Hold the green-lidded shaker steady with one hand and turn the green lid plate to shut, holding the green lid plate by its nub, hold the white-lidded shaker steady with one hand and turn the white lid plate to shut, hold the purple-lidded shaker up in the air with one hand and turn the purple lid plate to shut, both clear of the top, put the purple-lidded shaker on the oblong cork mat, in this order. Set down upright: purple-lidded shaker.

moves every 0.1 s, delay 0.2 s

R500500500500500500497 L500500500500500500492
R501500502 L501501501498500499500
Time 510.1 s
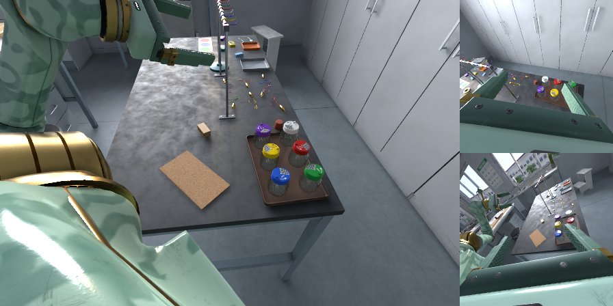C547 R562545277455524586587532536110e599589187 L486537358577535553540539417110e400573314

R504501505501500500494 L502504503495499497484
R508503511503500500500 L504509506489498495500
R513505517504500500494 L507515509483498492484
R516508522504500500500 L512520511478497490500
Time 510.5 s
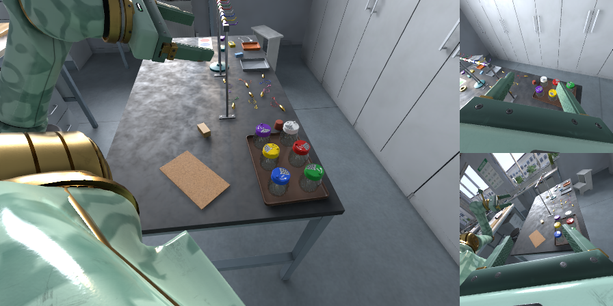C547 R564546279455523586587532537101e599589188 L487539360578536551542530415086e400574315

R519512526504500500495 L516525511474497490486
R519516528505501500500 L521528510471497490500
R518519528505501500495 L525529508470497490487
R516522526504502499500 L529530504469497492500
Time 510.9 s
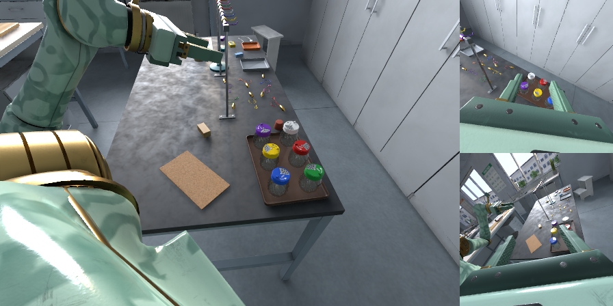C547 R571551290455517587587529540090e596592191 L494549364582542539547490412056e403576317

R515524525503502499497 L533531501469498493488
R513526525503502498500 L537531497469498495500
R511527524502502498500 L541531493469499497489
R508529522502502498500e487509510 L544530489469500500500
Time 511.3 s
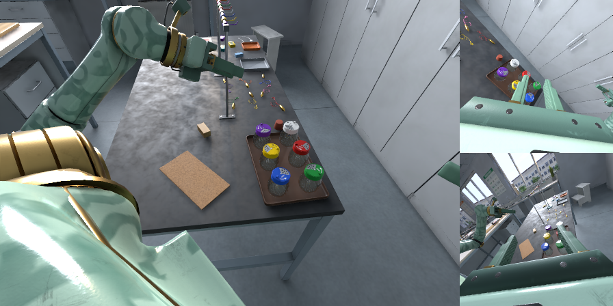C547 R577561301456513589588525540082e591596195 L508562365585548521546447429031e409575323

R506531521501502497500e486510509 L545529485470500502495
R505532520501503497500 L545527481471499504500e533499524
R503533519501502497500 L546527477472499506500e542508521
R501534517500502496500 L545526473475500509500e548513518
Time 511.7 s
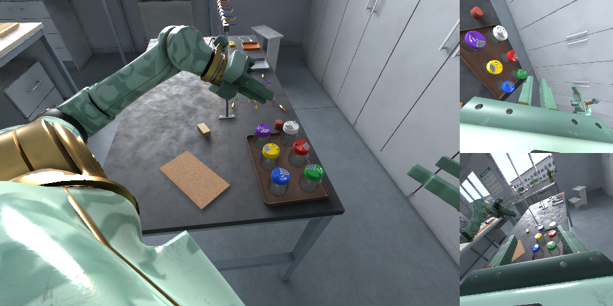C547 R580574311459513590590521538082e586600199 L528575359584554497549423459015e420572334

R499535516499502496500 L544525471477500512500
R497535515499501496500 L542524468479499514500
R495535514499501496500 L540524466481499517500
R493535513499501495500 L538526465483497521500
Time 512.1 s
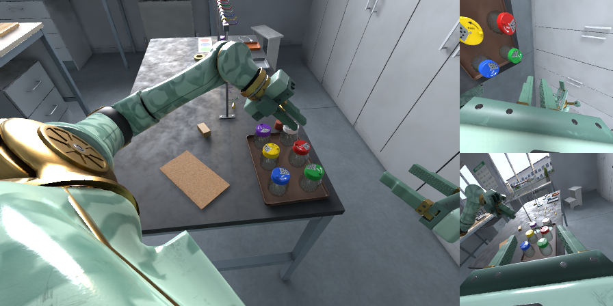C547 R580589318461515591592516537082e582602202 L546586348574563477562423487015e441578340

R492536512499501495500 L534528465486495524500
R490535511499501495500 L528530469491493526500
R488535511498500495500 L521531475495491528500
R487534511498500495500 L514530485500488529500
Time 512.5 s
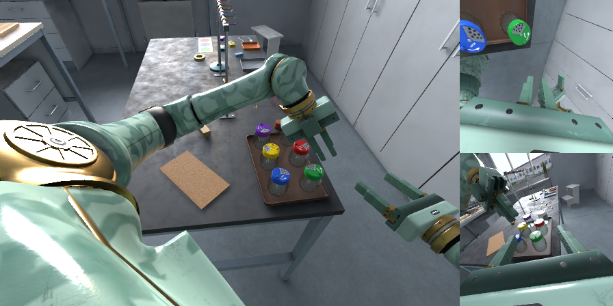C547 R577604324463518591593510536082e576604205 L561598333551579466585448507015e465578342

R486534510498500495500 L507528496505486528500
R484534510498500495500 L501525506510484525500
R483533510498499495500 L496522516513482522500e526479500
R484528510498499495500 L493517522514483519500e521474503
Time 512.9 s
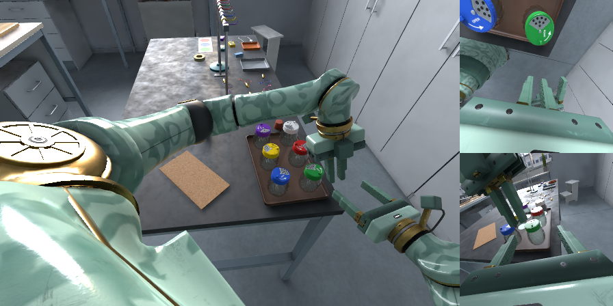C547 R571619329464523590593504536082e571606210 L565611331520595478596485524015e482572341

R487521508498499496500 L492511524514485514500e516475504
R492513505 L494506518510490509500e510483502
R496505503 L497503509505495504500e505492500
hold
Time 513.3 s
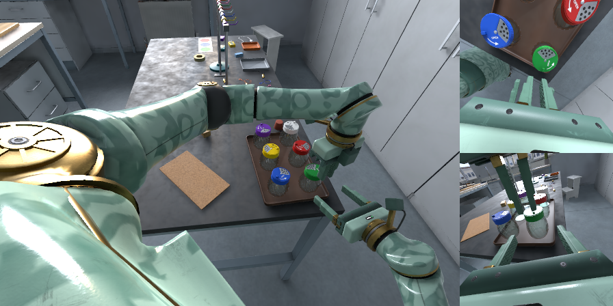C547 R565629332464527589593500538082e567606214 L563617340501600498590500544015e489563342

R500500500 L500500500501500500500
R500500500 L500500499
hold
hold
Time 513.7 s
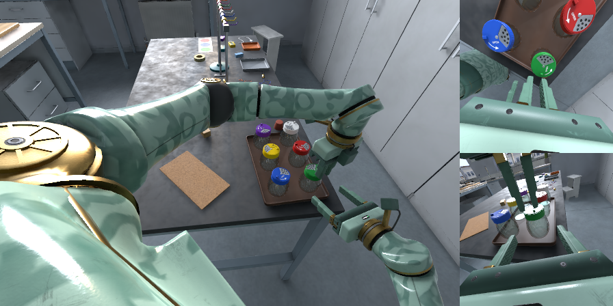C547 R565629333464527589593500537082e567606215 L563618341500600500589500545015e490562342

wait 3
R500499499
hold
hold
R499499500
R499499505
R498499511
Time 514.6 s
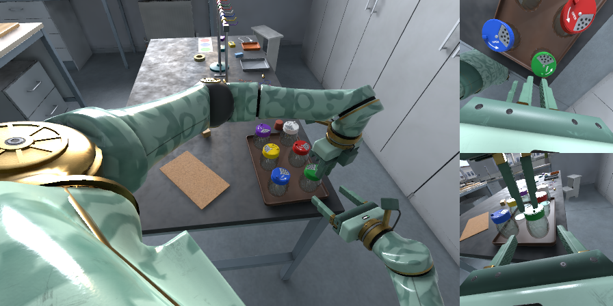C547 R565629333464527589593500537082e567606214 L563618341500600500589500545015e490562342

R497500518
R495502522499501499500
R492504525
R491505524
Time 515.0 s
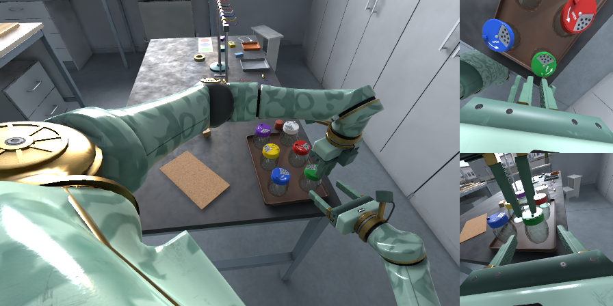C547 R564630340464528589593500537082e565602222 L563618340500600500589500545015e490562342

R492505520
R493505516
R495503510
R497501505
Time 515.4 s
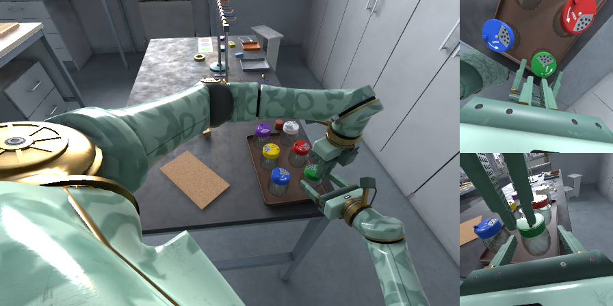C547 R560632350464528589593500537082e562596233 L563618340500600500589500545015e490562342

hold
R500500500
hold
R500499500500500500470
hold
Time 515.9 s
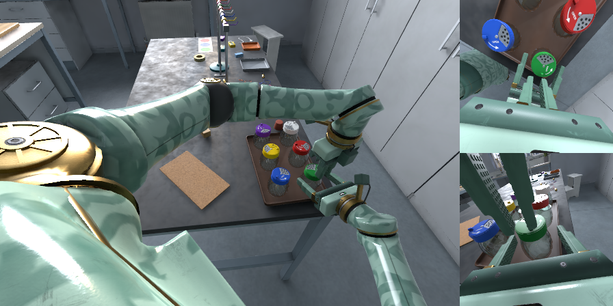C547 R560632351465528589593500537082e561594235 L563618340500600500589500545015e490562342

hold
hold
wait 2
L500500502499500500500
L501500504
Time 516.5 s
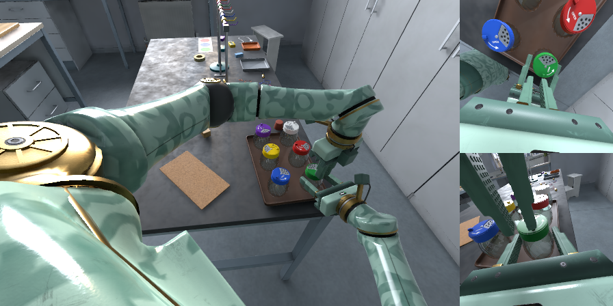C547 R560632351465528589593500537062e561594235 L563618340500600500589500545015e490562342

L502500506498499499500
L503501506498499499500
L502502506
L502502504499500499500
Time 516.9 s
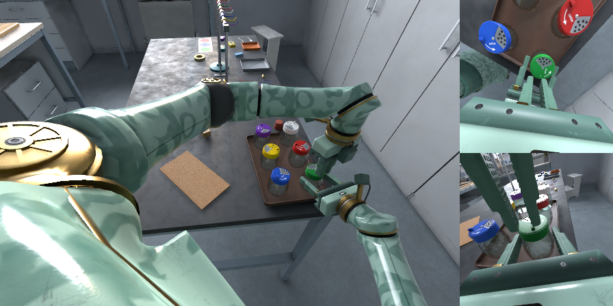C547 R560632351465528589593500537062e561594235 L564618343501600497589501546015e490562342

L501503502
L499506501
L499506500
L500504500
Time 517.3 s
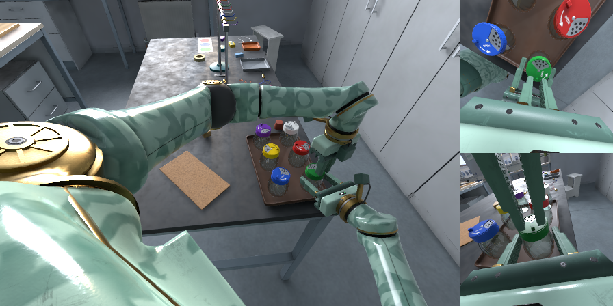C547 R560632351465528589593500537062e561594235 L564620344502600496589500546015e491563341

hold
hold
L499499499500500500485
hold
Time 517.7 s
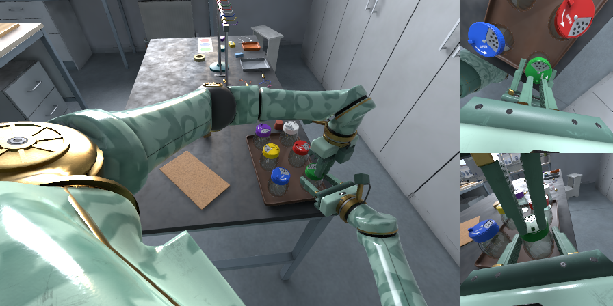C547 R560632351465528589593500537062e561594235 L564621344502600496589500546015e491564341

hold
hold
hold
hold
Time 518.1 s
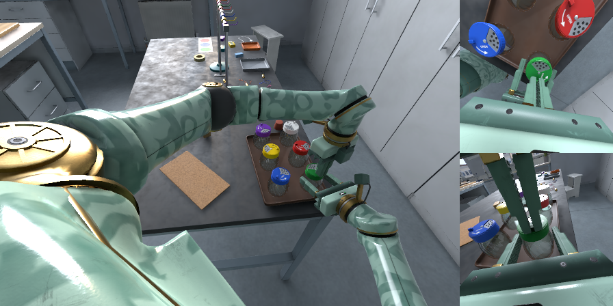C547 R560632351465528589593500537062e561594235 L564621344502600496589500546004e491564341

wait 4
L499499499500505500500
L498499499500511500500
L496499498500519500500
L495499498500526499500
L494499499500533499500
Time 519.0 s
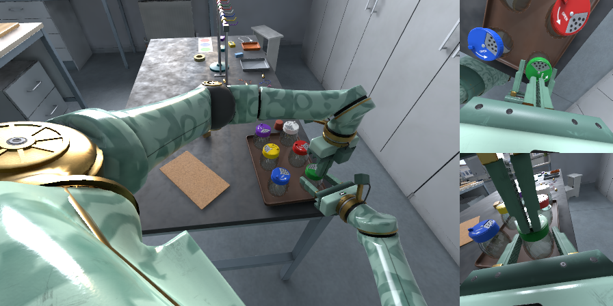C547 R560632351465528589593500537062e561594235 L563621344501600496597500526004e490563342

L493499499500538499500
L493499500500540499500
L493499501501541499500
L494499502501541499500
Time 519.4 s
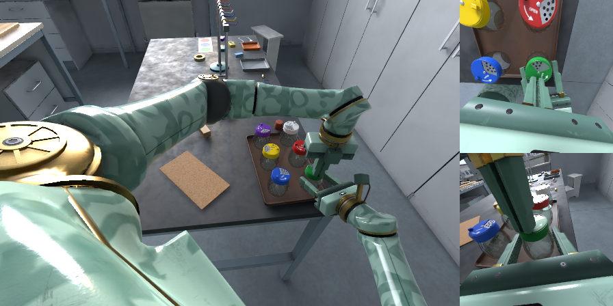C547 R560632351465528589593500537062e561594235 L561621344501600496597498477004e488560344

L494499503500541499500
L495499504500540498500
L495499505500541498500
L496499505501541499500
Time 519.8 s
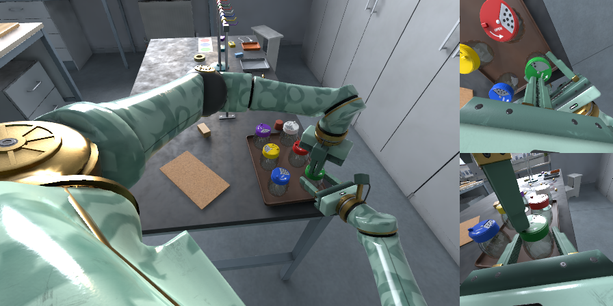C547 R560632351465528589593500537062e561594235 L559622345501600496567496426004e486557346

L497499506501540499500
L498499505501535499500
L499499504500529499500
L499499503500521499500
